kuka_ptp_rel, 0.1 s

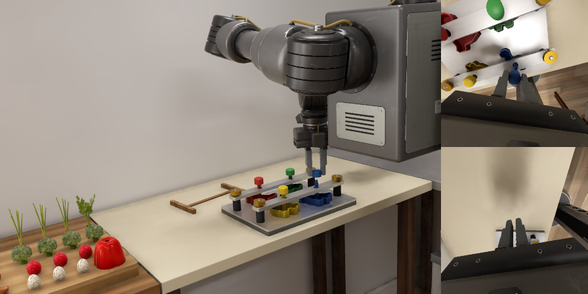R joints 106 32 -115 120 -70 4 71, 456 -224 992, 0 0 -100, -97 -26 0, 7. L joints 99 -5 -109 115 -69 0 -1, 364 -6 952, 0 0 -100, -50 -87 0, 25. Torso joints 790. Base. Camera -558 850 1347, 83 -50 -24, -53 -84 -8

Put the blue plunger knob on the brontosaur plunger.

R: GRIP(8.7)
L: PTP_REL {A1 -0.12, A2 -0.13, A3 -0.11, A4 -0.56, A5 0.05, A6 0.05, A7 -0.40}
L: GRIP(19.0)
